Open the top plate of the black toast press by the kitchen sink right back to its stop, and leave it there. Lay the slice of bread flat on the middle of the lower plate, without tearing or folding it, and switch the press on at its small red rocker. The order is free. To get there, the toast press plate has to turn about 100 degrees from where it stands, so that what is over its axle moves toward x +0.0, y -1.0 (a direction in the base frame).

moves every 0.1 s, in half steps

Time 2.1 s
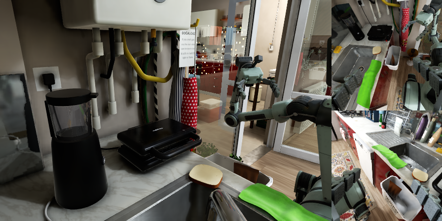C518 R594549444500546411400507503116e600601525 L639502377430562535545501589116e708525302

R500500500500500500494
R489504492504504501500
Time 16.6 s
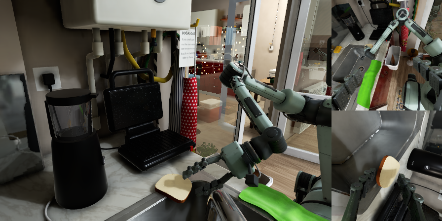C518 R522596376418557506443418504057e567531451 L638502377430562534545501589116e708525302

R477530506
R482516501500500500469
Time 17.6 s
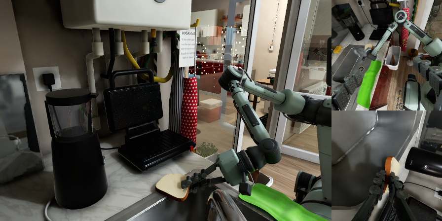C518 R519599376414550506450413504009e566533450 L639502377430562535545501589116e708525302

hold
R500476500
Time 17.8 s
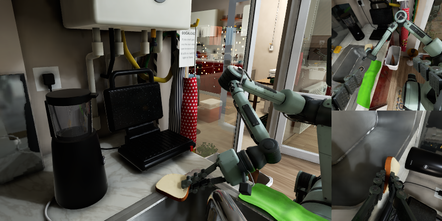C518 R519598376414550506450413504009e566533450 L638502377430562535545501589116e708525302

R500450500
R501430501
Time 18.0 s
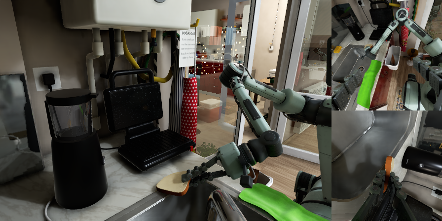C518 R519591376414550506450413504009e567530451 L638502377430562535545501589116e708525302

R499420504e511472523
R493418516500502500500e511474528
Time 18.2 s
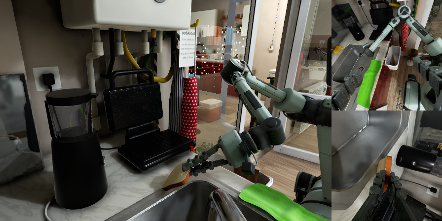C518 R519582377414550506450414504009e569527454 L639502377430562535545501589116e708525302

R486422531501506501500e511474534
R480432545500508503500
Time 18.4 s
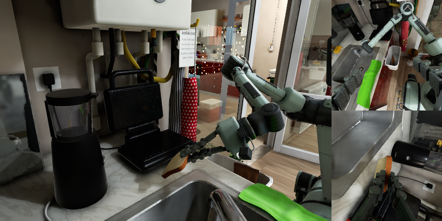C518 R517574381414550509451413505009e570524458 L639502377430562535545501589116e708525302

R475446554500510503500
R475460554500510503500
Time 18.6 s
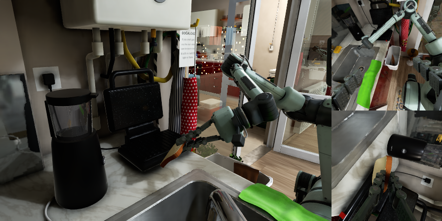C518 R514568387414549512452413507009e571522463 L639502377430562535545501589116e708525302

R480470545501508501500
R489482525501504501500
